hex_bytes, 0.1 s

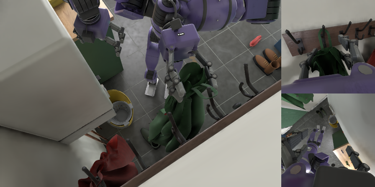R -177 732 425, 0 100 0, -98 0 22, 128. L 110 533 181, 26 -7 -96, -96 -7 -26, 77. Camera 2281, -5 95 30, 100 5 0

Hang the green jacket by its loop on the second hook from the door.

8008008008008008000017AB7EC82C8008008007C8
